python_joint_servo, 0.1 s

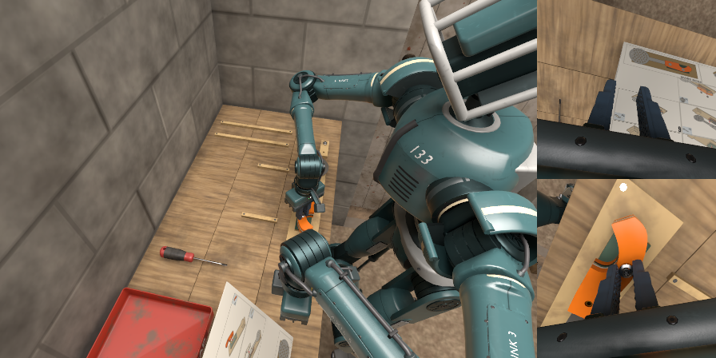R joints 70 33 -100 123 -115 82 -33, 304 -82 62, -1 0 -100, 81 59 -1, 16. L joints 119 68 -114 128 99 -85 49, 351 270 240, 1 0 -100, 15 99 0, 26. Torso joints 438. Base. Camera 399 502 878, 1 -66 -75, -100 -3 1
right.servo_j([1.226, 0.569, -1.740, 2.141, -2.001, 1.435, -0.573])
right.gripper.move(0.016)
left.servo_j([2.068, 1.194, -1.996, 2.238, 1.724, -1.490, 0.850])
left.gripper.move(0.026)
torso.move(0.438)
base.move(0.000, 0.000, 0.000)

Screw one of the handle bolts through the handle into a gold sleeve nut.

right.servo_j([1.150, 0.576, -1.664, 2.145, -2.037, 1.491, -0.055])
right.gripper.move(0.010)
left.servo_j([2.068, 1.195, -1.996, 2.238, 1.723, -1.490, 0.849])
